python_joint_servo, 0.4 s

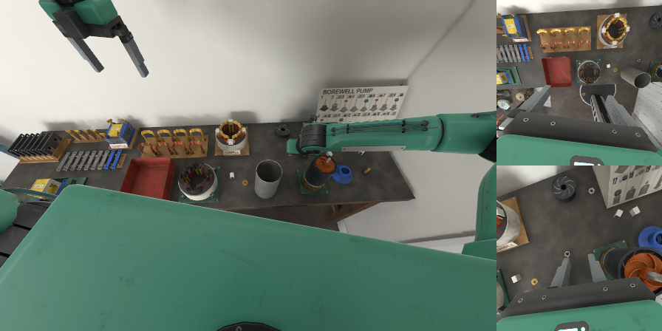R joints 87 35 -114 117 52 -68 -90, 538 -115 181, 38 2 -92, 8 -100 1, 36. L joints -16 121 30 114 122 -88 36, 460 386 525, 0 0 -100, 0 -100 0, 110. Torso joints 755. Base. Camera 121 13 749, 49 9 -86, 18 -98 0
right.servo_j([1.526, 0.603, -1.981, 2.043, 0.901, -1.178, -1.569])
right.gripper.move(0.036)
left.servo_j([-0.272, 2.115, 0.525, 1.987, 2.128, -1.532, 0.624])
left.gripper.move(0.110)
torso.move(0.755)
base.move(0.000, 0.000, 0.000)

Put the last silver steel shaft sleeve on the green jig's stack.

right.servo_j([1.403, 0.412, -1.941, 1.713, 1.200, -1.155, -1.683])
left.servo_j([-0.271, 2.115, 0.526, 1.986, 2.130, -1.533, 0.624])
